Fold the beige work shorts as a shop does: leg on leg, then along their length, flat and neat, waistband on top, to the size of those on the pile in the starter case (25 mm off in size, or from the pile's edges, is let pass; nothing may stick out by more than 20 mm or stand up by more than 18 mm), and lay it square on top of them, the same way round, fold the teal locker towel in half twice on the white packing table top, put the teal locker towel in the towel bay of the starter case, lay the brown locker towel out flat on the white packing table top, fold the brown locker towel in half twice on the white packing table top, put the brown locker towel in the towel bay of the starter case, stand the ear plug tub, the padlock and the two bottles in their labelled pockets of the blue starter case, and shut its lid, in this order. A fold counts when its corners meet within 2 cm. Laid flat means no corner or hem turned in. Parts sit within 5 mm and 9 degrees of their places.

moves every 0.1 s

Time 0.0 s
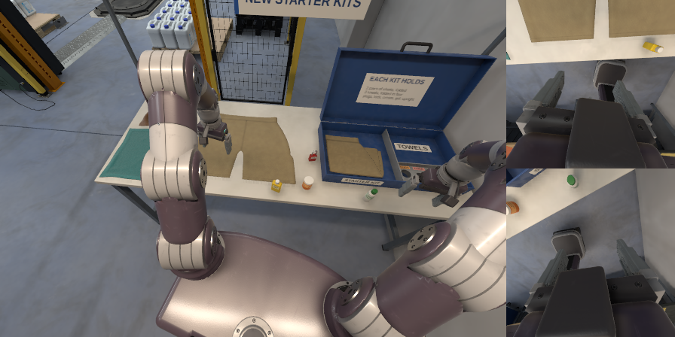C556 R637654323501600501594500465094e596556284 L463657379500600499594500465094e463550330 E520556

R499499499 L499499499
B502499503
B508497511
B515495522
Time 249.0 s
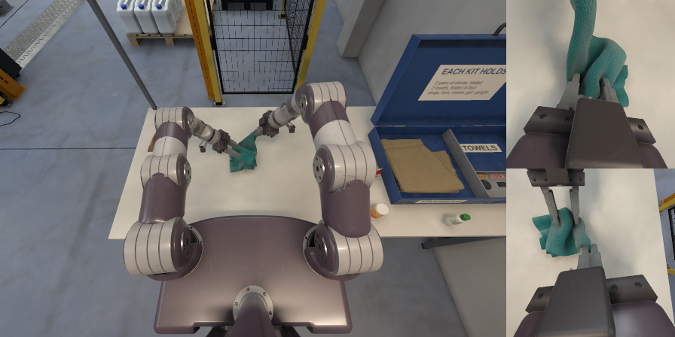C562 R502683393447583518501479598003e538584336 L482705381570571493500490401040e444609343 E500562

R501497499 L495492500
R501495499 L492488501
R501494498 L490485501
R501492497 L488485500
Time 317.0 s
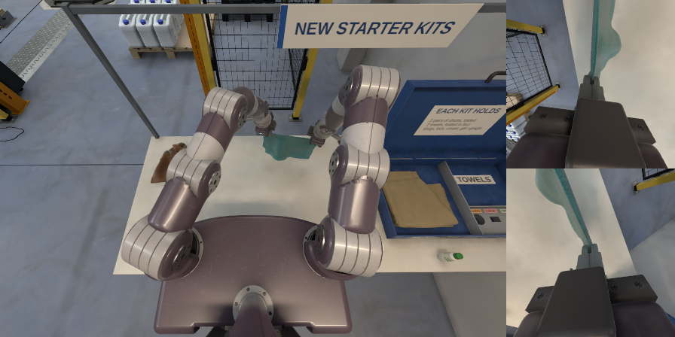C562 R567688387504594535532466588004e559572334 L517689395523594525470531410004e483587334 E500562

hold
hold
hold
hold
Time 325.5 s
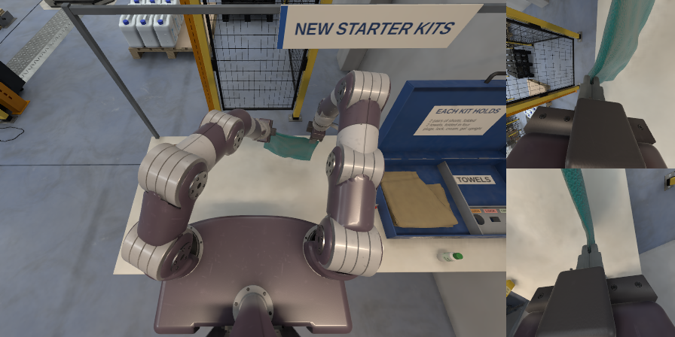C562 R567689387502599512525488596004e558577336 L520689399532577556486562423004e480594324 E500562

hold
R498499498
R497499498 L498499499
hold
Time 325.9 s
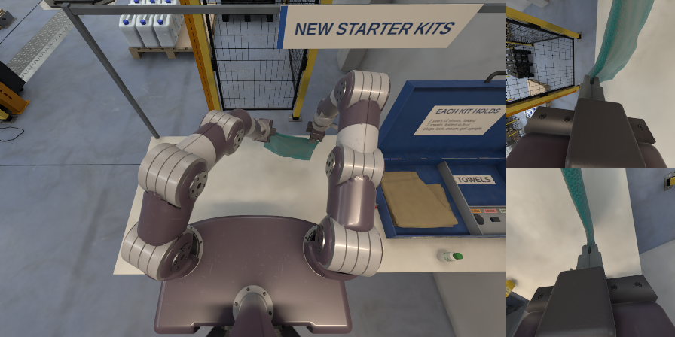C562 R566689386502599512525488596004e558577336 L519689399532577556486562423004e480594324 E500562

hold
R499498499
hold
hold
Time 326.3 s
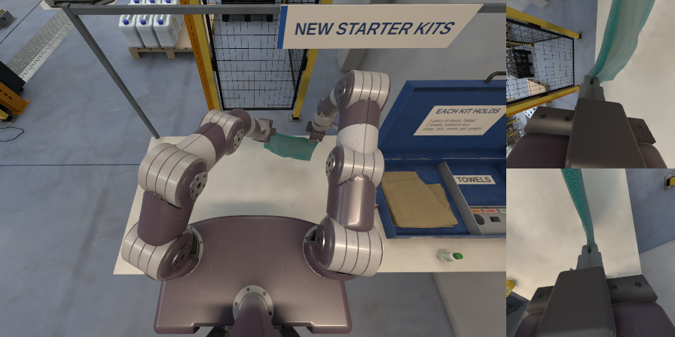C562 R566689387502599512525488596004e558577336 L519689399532577556486562423004e480594324 E500562

hold
hold
hold
R499502498501500500500 L499503498501500501500
R499505496503501500500 L499507497
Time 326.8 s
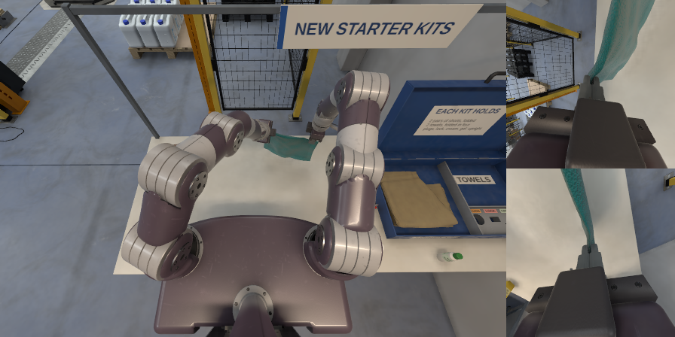C562 R566690386502599514525486596004e558577336 L519691398531577556485562423004e480595323 E500562

R499506495504501499500 L499509496502500502500
R498507495505501499500 L499511494502501502500
R498508494506501499500 L499511493502501502500
R498509493506501499500 L498513492
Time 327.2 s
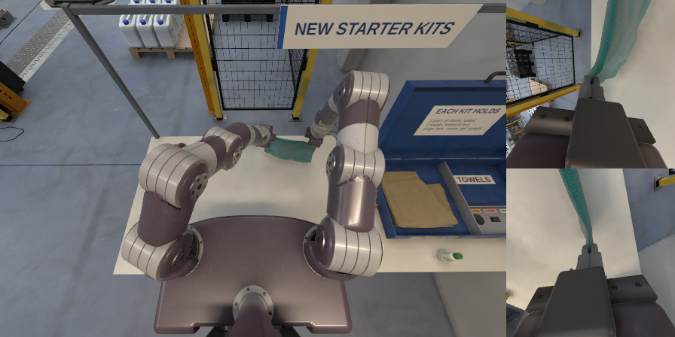C562 R566693384504598521526478594004e558577337 L519696396529577557483563424004e479603319 E500562

R497510492506501500500 L498513492501501501500
R496511491507501500500 L497514491
R497511490508502499500 L497514489502501500500
R496512488508502499500 L496514487
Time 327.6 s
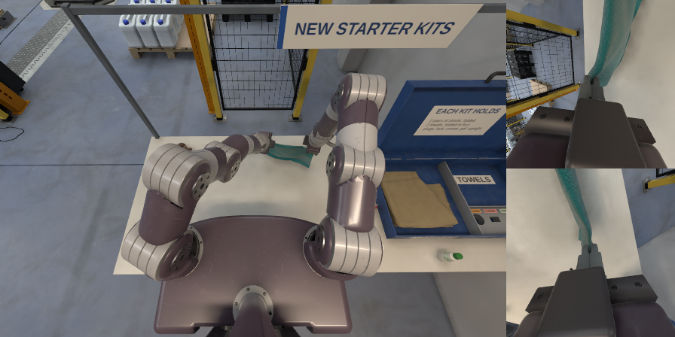C562 R565699381505595531528469591004e557579337 L518703392530576557481563425004e477611314 E500562

R495513486509501499500 L494513486502501500500
R494514484509501499500 L493514484502502499500
R494514483509501499500 L494514484502502499500
R494514483509501500500 L494514485502501499500e499504496
